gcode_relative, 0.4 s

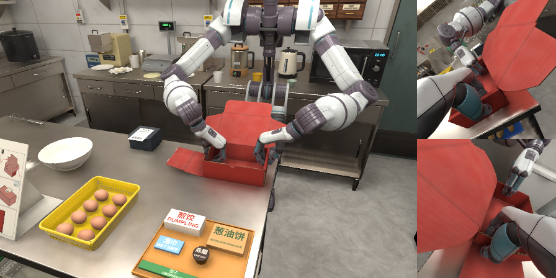R 711 -114 822, -15 -17 -97, 3 98 -18, 13, tips 21 38 153, 29 71 153, 6 71 151. L 716 121 859, 0 -9 -100, -3 100 -9, 3, tips 21 -46 153, 28 -69 155, 6 -70 154. Base. Camera 1638 208 1464, -82 -30 -49, -33 94 -2

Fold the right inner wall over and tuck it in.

T1 G91 G1 X-0.3 Y-0.5 Z30.4 A0.0 B0.0 C0.0 S41.2
T1 M100 (thumb) -2.0 -6.8 0.8
T1 M100 (index) 0.6 15.6 1.2
T1 M100 (middle) 0.4 16.6 1.3
T2 G91 G1 X0.0 Y0.0 Z0.0 A0.0 B0.0 C0.0 S0.0
